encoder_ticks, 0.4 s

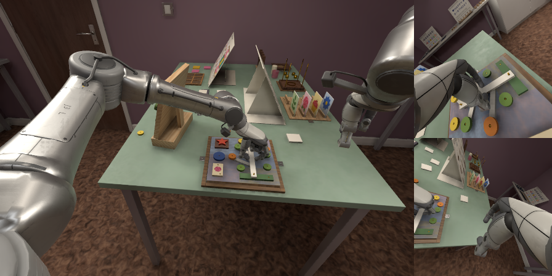R joints 126 57 -109 105 -93 64 -96, 604 -117 242, 0 0 -100, 98 -18 0, 24, tips 15 23 122, 17 79 124, 6 47 80, -11 43 71. L joints 88 52 -94 98 106 -34 -17, 675 87 34, -1 1 -100, -30 95 1, 6, tips 17 -36 122, 19 -69 124, 7 -48 70, -11 -46 62. Torso joints 614. Base. Head 23 37. Camera 136 34 526, 73 31 -61, 39 -92 0
3477,2697,803,3243,987,2775,952,24,15,23,122,17,79,124,6,47,80,-11,43,71,3047,2634,980,3161,3259,1659,1850,6,17,-36,122,19,-69,124,7,-48,70,-11,-46,62,614,0,0,2048,2307,2471

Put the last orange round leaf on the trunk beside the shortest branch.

3477,2697,803,3243,987,2775,952,24,15,23,122,17,78,124,6,47,79,-11,43,70,3086,2659,955,3189,3210,1679,1969,11,16,-30,122,18,-72,124,7,-47,77,-11,-44,68,614,0,0,2048,2306,2471
